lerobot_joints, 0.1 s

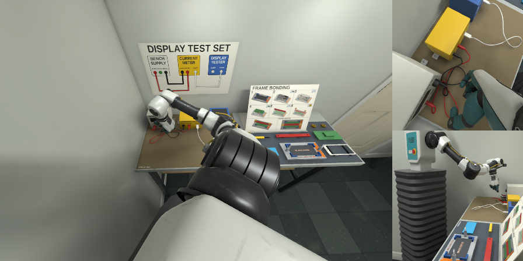R joints 11 48 92 -143 97 -23, 445 -430 110, 64 8 -76, -67 -42 -61, 32, tips 16 15 108, 15 80 109, 6 44 74, -10 40 66, -22 39 59. Torso joints 455. Base. Head -62 51. Camera 27 -73 700, 30 -56 -77, -88 -47 0
{"j1.pos": 11.4, "j2.pos": 48.4, "j3.pos": 91.9, "j4.pos": -142.7, "j5.pos": 96.5, "j6.pos": -22.6, "grip.pos": 33, "thumb_x.pos": 15.8, "thumb_y.pos": 14.8, "thumb_z.pos": 108.0, "index_x.pos": 15.5, "index_y.pos": 79.6, "index_z.pos": 109.4, "middle_x.pos": 6.4, "middle_y.pos": 43.6, "middle_z.pos": 74.5, "ring_x.pos": -9.8, "ring_y.pos": 40.4, "ring_z.pos": 66.3, "little_x.pos": -21.8, "little_y.pos": 38.8, "little_z.pos": 59.4, "t1.pos": 454.8, "forward.pos": 0.0, "left.pos": 0.0, "turn_left.pos": 0.0, "pan.pos": -61.9, "tilt.pos": 50.5}

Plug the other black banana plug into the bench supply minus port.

{"j1.pos": 12.5, "j2.pos": 49.0, "j3.pos": 96.7, "j4.pos": -141.5, "j5.pos": 101.3, "j6.pos": -19.9, "grip.pos": 33, "thumb_x.pos": 15.0, "thumb_y.pos": 13.8, "thumb_z.pos": 108.5, "index_x.pos": 16.2, "index_y.pos": 80.0, "index_z.pos": 109.2, "middle_x.pos": 6.4, "middle_y.pos": 43.0, "middle_z.pos": 73.8, "ring_x.pos": -9.9, "ring_y.pos": 40.6, "ring_z.pos": 65.5, "little_x.pos": -21.5, "little_y.pos": 39.2, "little_z.pos": 59.1, "t1.pos": 454.8, "forward.pos": 0.0, "left.pos": 0.0, "turn_left.pos": 0.0, "pan.pos": -61.9, "tilt.pos": 50.5}
